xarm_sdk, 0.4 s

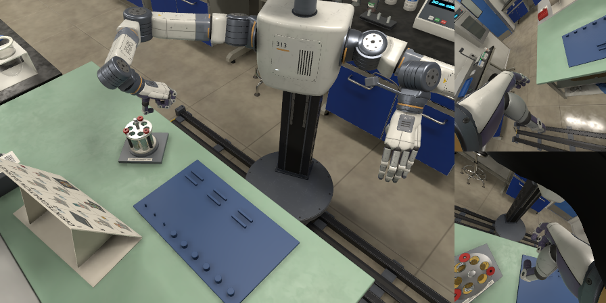R 423 -363 217, 0 0 -100, -76 65 0, 30, tips 16 17 107, 20 80 110, 5 43 68, -10 38 61, -21 38 55. L 448 330 258, 0 0 -100, -100 0 0, 96, tips 15 12 123, 21 -105 124, 4 -107 125, -13 -106 122, -28 -105 102. Base. Camera 1176 218 1008, -61 -29 -74, -37 93 -6
right.set_servo_cartesian([422.6, -363.1, 217.1, 179.9, 0.0, -130.3])
right.set_gripper_position(265)
right.move_thumb(15.5, 16.5, 106.8)
right.move_index(20.0, 80.5, 110.4)
right.move_middle(5.1, 42.5, 67.6)
right.move_ring(-10.1, 38.4, 60.7)
right.move_little(-21.3, 38.1, 54.8)
left.set_servo_cartesian([447.7, 329.9, 257.6, 180.0, 0.1, -90.0])
left.set_gripper_position(850)
left.move_thumb(14.8, 12.2, 123.0)
left.move_index(20.8, -105.3, 123.7)
left.move_middle(3.6, -106.6, 125.1)
left.move_ring(-12.9, -106.4, 121.5)
left.move_little(-27.7, -104.7, 102.0)
base.move(0.0, 0.0, 0.0)

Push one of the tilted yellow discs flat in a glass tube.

right.set_gripper_position(295)
right.move_thumb(15.4, 16.4, 106.8)
right.move_index(22.7, 89.1, 111.6)
right.move_middle(5.2, 40.7, 64.5)
right.move_ring(-10.2, 37.7, 59.3)
right.move_little(-20.5, 37.7, 54.4)
left.move_thumb(14.8, 12.2, 123.3)
left.move_middle(3.7, -107.2, 125.1)
left.move_ring(-12.9, -105.9, 121.4)
left.move_little(-27.7, -104.9, 102.1)
